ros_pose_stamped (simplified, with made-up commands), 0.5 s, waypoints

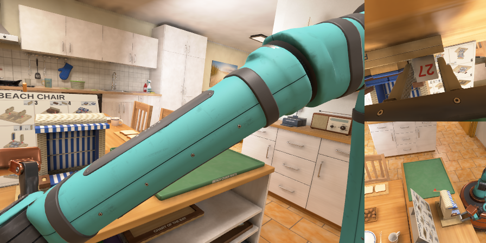R 301 631 846, 83 38 -41, -42 91 0, 42. Base. Camera -127 427 1136, 95 -24 -18, -22 -97 9
pose: {position: {x: 0.3014, y: 0.6313, z: 0.8463}, orientation: {x: -0.179, y: 0.820, z: 0.118, w: 0.531}}
gripper: {position: 0.0418}
base: {forward: 0.0000, left: 0.0000, turn_left: 0.000}

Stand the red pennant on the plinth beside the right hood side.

pose: {position: {x: 0.3019, y: 0.6242, z: 0.9203}, orientation: {x: -0.195, y: 0.819, z: 0.108, w: 0.528}}
